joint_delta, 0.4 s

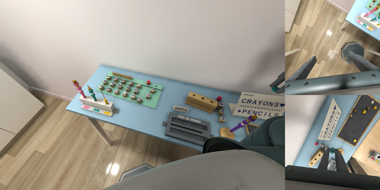R joints 81 119 -69 121 -80 99 -71, 227 -642 281, 0 -1 -100, -97 26 0, 21. L joints 117 77 -86 117 -69 114 -135, 424 456 389, 0 0 -100, 0 -100 0, 128. Torso joints 833. Base. Camera 122 -26 643, 57 -21 -80, -35 -94 0

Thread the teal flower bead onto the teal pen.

R485344568633546516662494 B500500500
